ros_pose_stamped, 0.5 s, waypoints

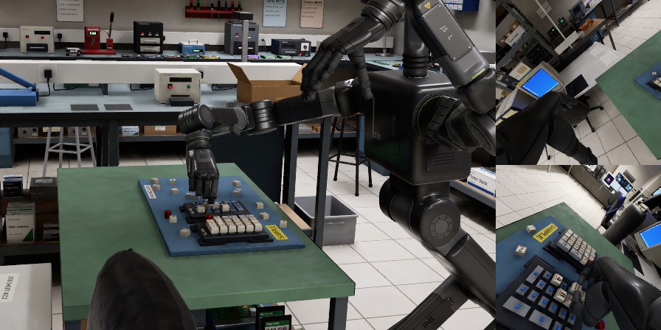R 537 -53 53, 0 -1 -100, 0 100 -1, 5, tips 18 32 107, 18 60 108, 7 45 63, -10 43 55, -22 42 51. L 420 442 412, 0 0 -100, -100 0 0, 96, tips 15 12 123, 21 -106 124, 4 -106 125, -13 -107 122, -28 -104 102. Base. Camera 909 1575 589, -27 -93 -25, -96 27 4
right_pose: {position: {x: 0.5369, y: -0.0528, z: 0.0535}, orientation: {x: 0.000, y: 1.000, z: -0.003, w: 0.000}}
right_gripper: {position: 0.0051}
right_thumb: {thumb_x: 0.0180, thumb_y: 0.0323, thumb_z: 0.1067}
right_index: {index_x: 0.0181, index_y: 0.0598, index_z: 0.1078}
right_middle: {middle_x: 0.0067, middle_y: 0.0450, middle_z: 0.0628}
right_ring: {ring_x: -0.0099, ring_y: 0.0429, ring_z: 0.0555}
right_little: {little_x: -0.0219, little_y: 0.0419, little_z: 0.0506}
left_pose: {position: {x: 0.4198, y: 0.4424, z: 0.4121}, orientation: {x: 0.708, y: -0.707, z: -0.001, w: 0.002}}
left_gripper: {position: 0.0960}
left_thumb: {thumb_x: 0.0151, thumb_y: 0.0120, thumb_z: 0.1231}
left_index: {index_x: 0.0211, index_y: -0.1057, index_z: 0.1242}
left_middle: {middle_x: 0.0040, middle_y: -0.1062, middle_z: 0.1253}
left_ring: {ring_x: -0.0125, ring_y: -0.1069, ring_z: 0.1215}
left_little: {little_x: -0.0281, little_y: -0.1044, little_z: 0.1022}
base: {forward: 0.0000, left: 0.0000, turn_left: 0.000}

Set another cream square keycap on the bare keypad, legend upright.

right_pose: {position: {x: 0.5379, y: -0.0529, z: 0.0431}, orientation: {x: -0.004, y: 1.000, z: 0.003, w: 0.002}}
right_gripper: {position: 0.0057}
right_thumb: {thumb_x: 0.0180, thumb_y: 0.0313, thumb_z: 0.1067}
right_index: {index_x: 0.0181, index_y: 0.0608, index_z: 0.1079}
right_middle: {middle_x: 0.0068, middle_y: 0.0443, middle_z: 0.0632}
right_ring: {ring_x: -0.0100, ring_y: 0.0435, ring_z: 0.0553}
right_little: {little_x: -0.0213, little_y: 0.0412, little_z: 0.0509}
left_pose: {position: {x: 0.4195, y: 0.4429, z: 0.4120}, orientation: {x: 0.708, y: -0.707, z: -0.001, w: 0.001}}
base: {forward: -0.0001, left: 0.0000, turn_left: 0.000}
